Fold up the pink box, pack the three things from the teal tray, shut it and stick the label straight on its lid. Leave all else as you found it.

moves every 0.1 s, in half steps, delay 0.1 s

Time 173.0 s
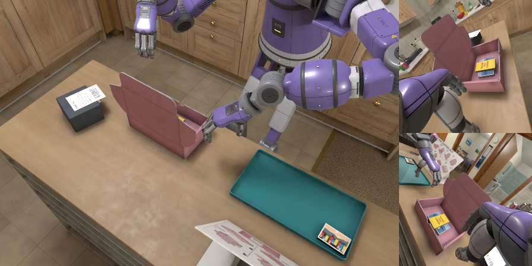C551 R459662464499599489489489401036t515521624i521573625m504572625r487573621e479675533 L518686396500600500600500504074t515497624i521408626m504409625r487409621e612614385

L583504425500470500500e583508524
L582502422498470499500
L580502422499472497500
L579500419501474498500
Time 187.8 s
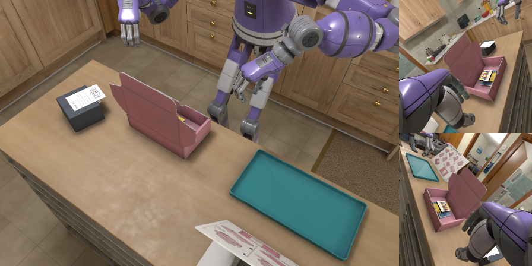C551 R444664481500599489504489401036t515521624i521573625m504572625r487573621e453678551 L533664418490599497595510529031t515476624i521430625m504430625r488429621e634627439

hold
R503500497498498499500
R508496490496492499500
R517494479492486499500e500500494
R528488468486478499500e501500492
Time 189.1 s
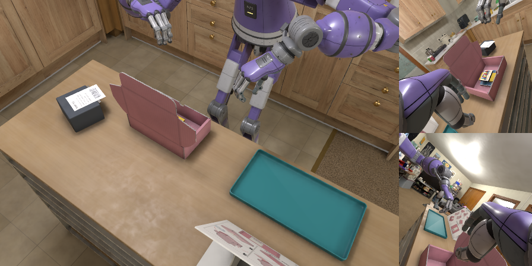C551 R473645456533579448550439439036t515521624i521573625m504572625r487573621e454677542 L533664418490599497595510529031t515476624i521430625m504430625r488429621e634627439

R571388450437468458500e510496459
R555384453440478451500e512496458
R535382449444490444500e513494456
R512388440454500437500e514492454
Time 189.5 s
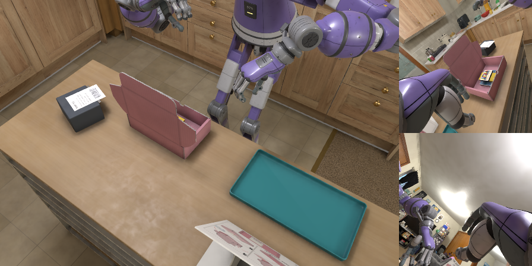C551 R487620445563536432534408483036t515521624i521573625m504573625r487573621e456676533 L533664418490599497595510529031t515476624i521430625m504430625r488429621e634628439

R491406428470510435500e514490452
R476424411487518435500e513484449
R475436394502520439500e510468442
R482452375520520443500e503452432
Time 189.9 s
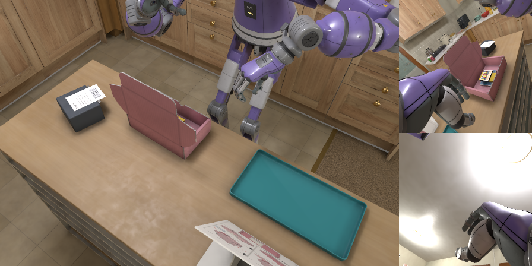C551 R485600428564493423489401499036t515521624i521573625m504573625r487573621e458673523 L533664418490599497595510529031t515476624i521430625m504430625r488429621e634628439

R495472363535520454500e499438431
R506502357550520464500
R519530363561520476500e499424437
R527560375569520488500e503424443
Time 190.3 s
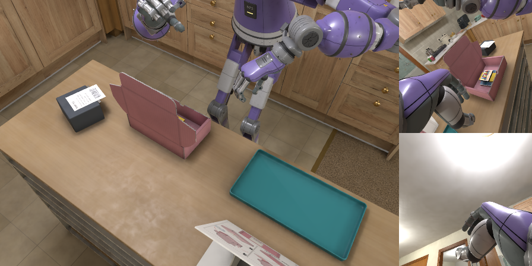C551 R485596399551498414458412477036t515521624i521573625m504573625r487573621e458661509 L533664418490599497595510529031t515476624i521430625m504430625r488429621e634627439

R530582394575518499500e505420448
R531596420578516509500e507420455
R528606444582514517500e510418459
R521608474582512521500e511420466
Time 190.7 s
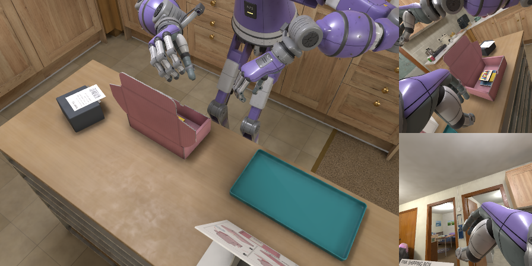C551 R490616379540544420454434441036t515521624i521573625m504573625r487573621e459645498 L533664418490599497595510529031t515476624i521430625m504430625r488429621e634627439

R513600499579510524500e512420470
R503588520573508526500e514426475
R495574535570506525500e517430479
R487554544564506523500e517432483
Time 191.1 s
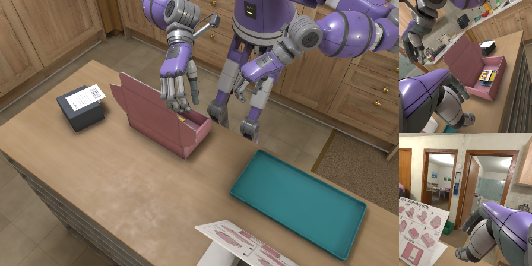C551 R492638381524585454458467416036t515521624i521573625m504573625r487573621e462629492 L533664418490599497595510529031t515476624i521430625m504430625r488429621e634627439

R477534549554510521500e513436490
R466512549546514520500e514438492
R460494542535518516500e512442496
R463486535525520512500e508452501
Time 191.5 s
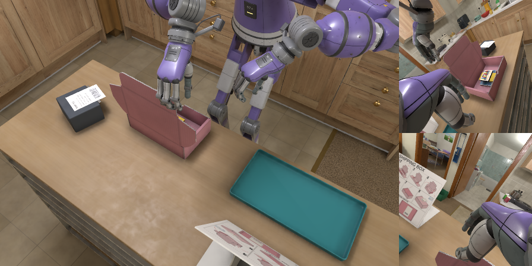C551 R486644392509599486453492412036t515521624i521573625m504573625r487573621e464616489 L533664418490599497595510529031t515476624i521430625m504430625r488429621e634627439

R465486529519520512500e509460499
R474486524515514510500e509470499
R481486516510510506500e506480502
R490496509e502490501
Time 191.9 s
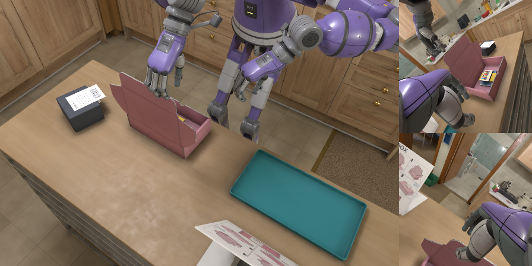C551 R479641399501600499443499418036t515521624i521573625m504573625r487573621e466608489 L533664418490599497595510529031t515476624i521430625m504430625r488429621e634627439

R497498503
hold
hold
hold
L488496482510492506500r500502500
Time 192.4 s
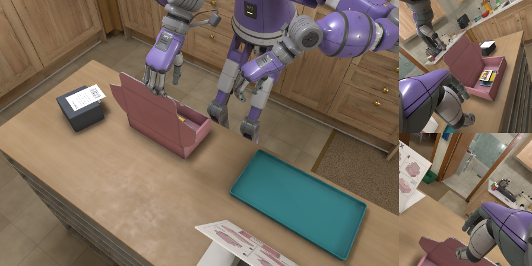C551 R478641399500600500442500419036t515521624i521573625m504573625r487573621e466606490 L533664418490599497595510529031t515476624i521430625m504430625r488429621e634627439

L475492465522486511500t500494499i500503500m500501500
L468490455527482515500t500499500i500502500m500502500
L467490453528480515500t500494499i500503499
L467490453528480515500t501487497i500507498m500504499
